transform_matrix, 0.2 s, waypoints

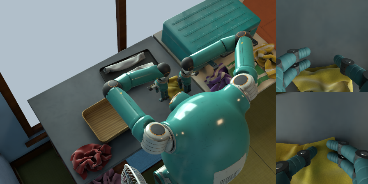R 341 -184 798, -2 1 -100, -100 9 2, 16, tips 0 -17 146, 12 16 146, -12 16 146. L 359 -35 839, -1 1 -100, 100 -8 -1, 40, tips 0 29 146, 12 -28 147, -12 -28 146. Base. Camera -393 620 2466, 43 -29 -85, -53 -85 2
right matrix: -0.088 -0.996 -0.023 0.341 -0.996 0.088 0.006 -0.184 -0.004 0.023 -1.000 0.798; gripper: 0.016; thumb: 0.000 -0.017 0.146; index: 0.012 0.016 0.146; middle: -0.012 0.016 0.146
left matrix: 0.080 0.997 -0.006 0.359 0.997 -0.080 0.007 -0.035 0.007 -0.006 -1.000 0.839; gripper: 0.040; thumb: 0.000 0.029 0.146; index: 0.012 -0.028 0.147; middle: -0.012 -0.028 0.146
base: 0.000 0.000 0.000

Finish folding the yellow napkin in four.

right matrix: -0.088 -0.996 -0.025 0.341 -0.996 0.088 0.005 -0.184 -0.003 0.025 -1.000 0.796; gripper: 0.018; thumb: 0.000 -0.018 0.146; index: 0.012 0.016 0.147
left matrix: 0.087 0.996 -0.006 0.356 0.996 -0.087 0.007 -0.051 0.006 -0.007 -1.000 0.806
